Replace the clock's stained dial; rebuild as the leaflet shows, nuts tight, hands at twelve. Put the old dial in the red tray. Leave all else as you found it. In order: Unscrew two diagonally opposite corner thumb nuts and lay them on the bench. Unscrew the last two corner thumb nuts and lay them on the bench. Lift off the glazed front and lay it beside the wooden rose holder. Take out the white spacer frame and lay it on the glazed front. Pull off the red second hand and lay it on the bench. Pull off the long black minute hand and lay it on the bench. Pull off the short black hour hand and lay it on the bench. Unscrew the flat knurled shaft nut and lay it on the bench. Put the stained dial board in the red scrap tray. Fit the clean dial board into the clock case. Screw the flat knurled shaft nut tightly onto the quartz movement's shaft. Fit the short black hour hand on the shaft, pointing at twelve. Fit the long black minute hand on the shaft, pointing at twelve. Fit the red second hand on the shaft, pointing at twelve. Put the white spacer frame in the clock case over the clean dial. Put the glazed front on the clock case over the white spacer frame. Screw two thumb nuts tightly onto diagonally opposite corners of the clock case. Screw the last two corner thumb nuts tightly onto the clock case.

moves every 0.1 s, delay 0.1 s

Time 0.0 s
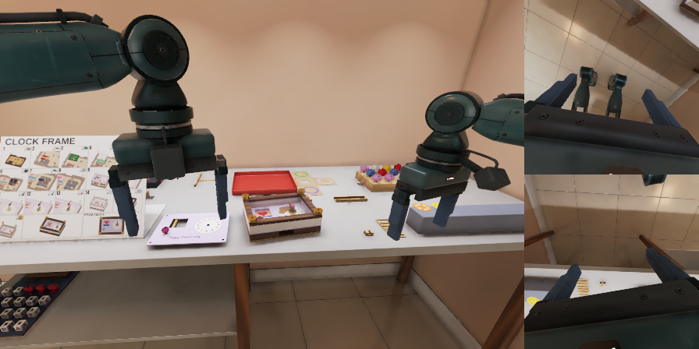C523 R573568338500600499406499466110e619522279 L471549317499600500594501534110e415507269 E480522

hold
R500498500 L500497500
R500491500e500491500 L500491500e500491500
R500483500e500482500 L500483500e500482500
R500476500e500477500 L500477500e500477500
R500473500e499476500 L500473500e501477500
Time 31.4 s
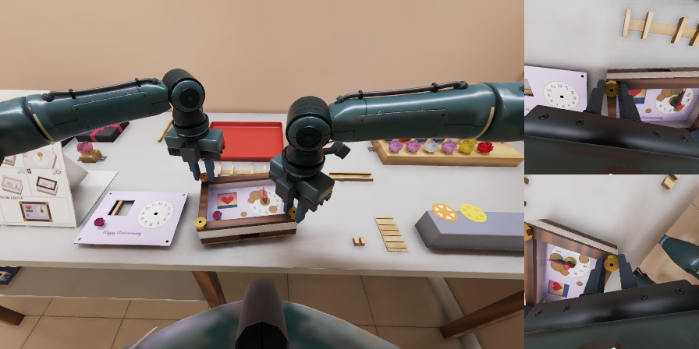C545 R516599318500600500574500433022e589532304 L466598345500600500600500497023e405541300 E500544

R500500500500444499500e501500500 L500500500500444500500e499499500
R500500500500444499500 L500500500500444500500
R500500500500444499500 L500500500500444500500
R500500500500444499500 L500500500500444500500e499498500
R500500500500444499500e500499500 L500500500500444500500
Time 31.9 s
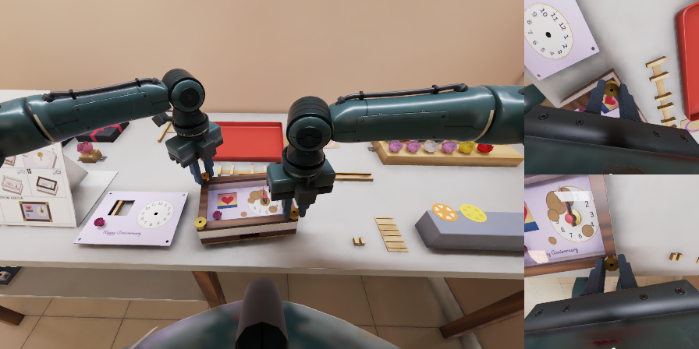C545 R516599318500600500592500539022e589533304 L466598345500600500545500589023e405541300 E500544

R500500500500444499500 L500500500500444500500
R500500500500447499500 L500500500500447500500
R500500500500459499500 L500500500500459500500
R500500500500474499510 L500500500500474500510
R500500500500488499508 L500500500500488500507
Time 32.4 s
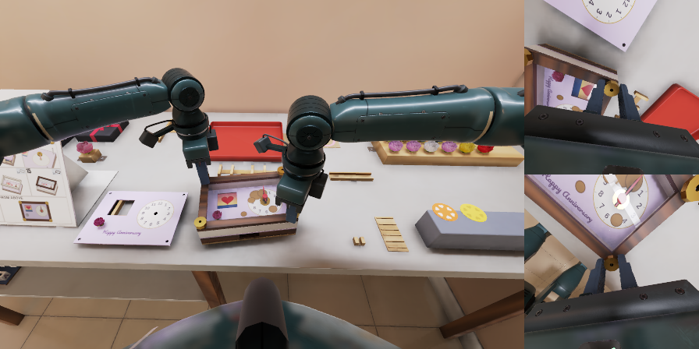C545 R516599318500600500538500593023e589534304 L466598345500600500469500595023e405541300 E500544

L500500500500496500500
hold
R500500500500500500500
hold
hold
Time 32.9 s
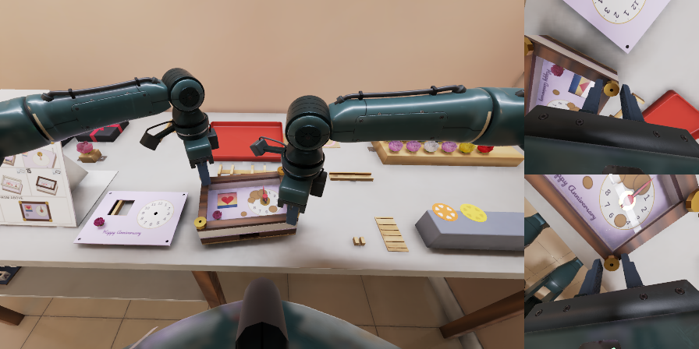C545 R516599318500600500532500595030e589534304 L466598345500600500463500593030e405541300 E500544

hold
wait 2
R501500500500523500500e500496500 L500500500500523500500e499497501
R501500500500546500500 L500500500500546500500
R500500500501555500500 L500500500500555500500
R500500500501555500500e499497500 L500501500500556500500
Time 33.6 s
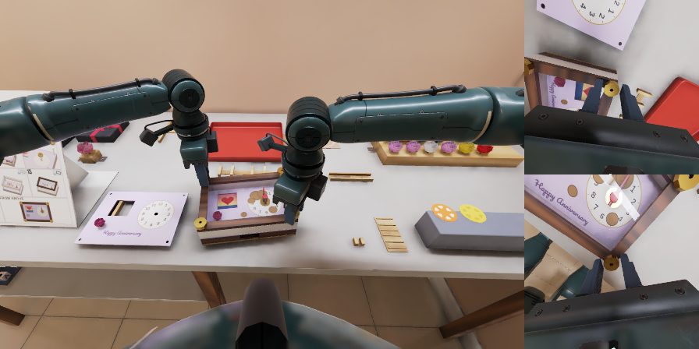C545 R516600318500600500560500580030e589534304 L466598345500600500494500600030e405541300 E500544

R500500500500555501500 L500500500500556500500
R500500500500556501500 L500500500500556500500e500499500
R500500500500556500500 L500500500500556500500
R499500500500556500500e500497500 L500500500500556500500
R499500500501556500500 L500500500500556500500
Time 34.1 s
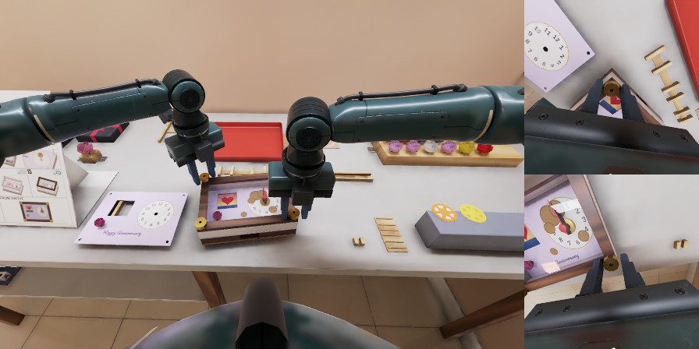C545 R516600318500600500599500490030e589533304 L466598345500600500583500556030e405542300 E500544

R500500500501556500500 L500500500500556500500e500499500
R500500500500556501500 L500500500500556500500
R500500500500556501500e501495499 L500500500500555500500
R500500500500556500500 L500500500500555500500e501498501
R500500500500556500500 L500500500500556500500
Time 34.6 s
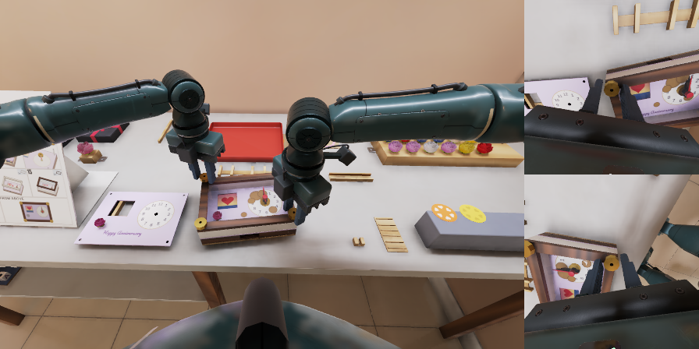C545 R516600318500600500533500405030e589530304 L466598345500600500586500449030e404541300 E500544

R500500500500556500500 L500500500500556500500
R500500500500555501500 L500500500500556500500
R500500500500555501500e499497500 L499500501500556500500e499498501
R500500500500556500500 L499500500500556500500
R500500500500556500500 L500500500500555500500
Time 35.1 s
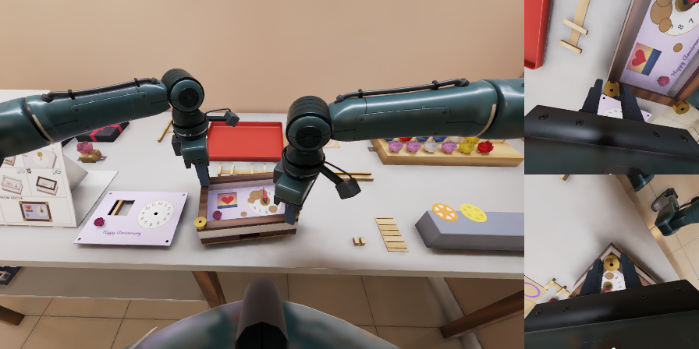C545 R516600318500600500436500423030e588530304 L465598345500600500500500400030e404541300 E500544

R500500500500556500500e499497500 L500500500500556500500
R500500500501556500500 L501500500501556500500
R500500500501556500500 L500500500501556500500
R500500500500556501500e500495499 L500500500500556500500e500497500
R500500500500556501500 L500500500500556500500
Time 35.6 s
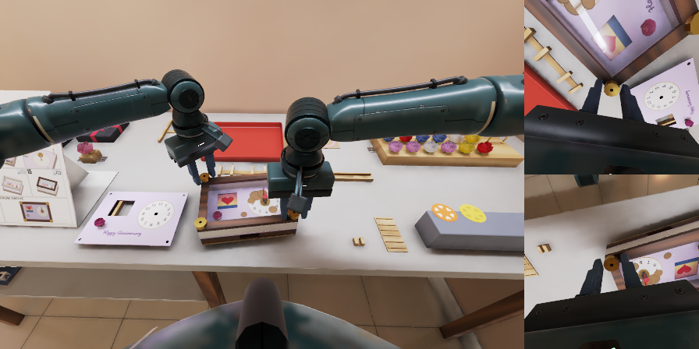C545 R516600318501600500401501516030e588528304 L465598345500600500414500448030e404542300 E500544

R500499500500556501500 L500500500500556500500
R500500500500553500500 L500500500500553500500
R500500500500540500500e498496500 L500500500500540500500
R500500500500525500500 L500500500500526500500
R500500500501512500500 L500500500500512500500
